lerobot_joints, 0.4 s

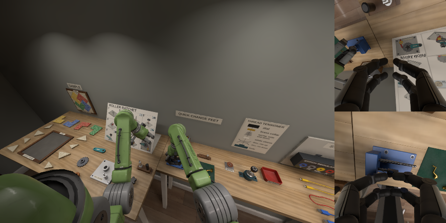R joints -36 18 65 16 48 -128 159, 493 108 52, -8 -2 -100, 22 -98 0, 7, tips 18 -12 130, 18 12 130, -18 6 129, -18 -6 129. L joints 23 -11 68 74 82 -147 -58, 529 296 157, 38 -21 -90, 29 95 -10, 10, tips 18 13 147, 18 -13 147, -18 -13 146, -18 13 147. Torso joints 756. Base. Camera 116 30 719, 77 26 -59, 32 -95 0
{"right_j1.pos": -35.6, "right_j2.pos": 17.9, "right_j3.pos": 64.7, "right_j4.pos": 15.6, "right_j5.pos": 47.9, "right_j6.pos": -128.2, "right_j7.pos": 159.4, "right_grip.pos": 6, "right_thumb_x.pos": 18.3, "right_thumb_y.pos": -11.7, "right_thumb_z.pos": 129.9, "right_index_x.pos": 18.4, "right_index_y.pos": 11.7, "right_index_z.pos": 130.1, "right_middle_x.pos": -18.4, "right_middle_y.pos": 6.1, "right_middle_z.pos": 129.5, "right_ring_x.pos": -18.4, "right_ring_y.pos": -6.2, "right_ring_z.pos": 129.5, "left_j1.pos": 23.3, "left_j2.pos": -11.4, "left_j3.pos": 67.8, "left_j4.pos": 74.2, "left_j5.pos": 81.8, "left_j6.pos": -147.4, "left_j7.pos": -57.7, "left_grip.pos": 8, "left_thumb_x.pos": 18.4, "left_thumb_y.pos": 13.2, "left_thumb_z.pos": 146.5, "left_index_x.pos": 18.4, "left_index_y.pos": -13.0, "left_index_z.pos": 146.6, "left_middle_x.pos": -18.4, "left_middle_y.pos": -12.6, "left_middle_z.pos": 146.1, "left_ring_x.pos": -18.4, "left_ring_y.pos": 13.4, "left_ring_z.pos": 146.9, "t1.pos": 755.6, "forward.pos": 0.0, "left.pos": 0.0, "turn_left.pos": 0.0}

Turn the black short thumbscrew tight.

{"right_j1.pos": -35.6, "right_j2.pos": 18.0, "right_j3.pos": 64.6, "right_j4.pos": 15.4, "right_j5.pos": 47.9, "right_j6.pos": -127.8, "right_j7.pos": 161.7, "right_grip.pos": 4, "right_thumb_x.pos": 18.3, "right_thumb_y.pos": -10.7, "right_thumb_z.pos": 129.9, "right_index_x.pos": 18.4, "right_index_y.pos": 10.7, "right_index_z.pos": 130.1, "right_middle_x.pos": -18.4, "right_middle_y.pos": 5.1, "right_middle_z.pos": 129.5, "right_ring_x.pos": -18.4, "right_ring_y.pos": -5.2, "right_ring_z.pos": 129.5, "left_j1.pos": 23.3, "left_j2.pos": -11.4, "left_j3.pos": 67.6, "left_j4.pos": 74.3, "left_j5.pos": 81.8, "left_j6.pos": -147.4, "left_j7.pos": -57.8, "left_grip.pos": 8, "left_thumb_x.pos": 18.4, "left_thumb_y.pos": 13.4, "left_thumb_z.pos": 146.6, "left_index_x.pos": 18.4, "left_index_y.pos": -13.1, "left_index_z.pos": 146.5, "left_middle_x.pos": -18.4, "left_middle_y.pos": -12.9, "left_middle_z.pos": 146.2, "left_ring_x.pos": -18.4, "left_ring_y.pos": 13.0, "left_ring_z.pos": 146.1, "t1.pos": 755.7, "forward.pos": 0.0, "left.pos": 0.0, "turn_left.pos": 0.0}
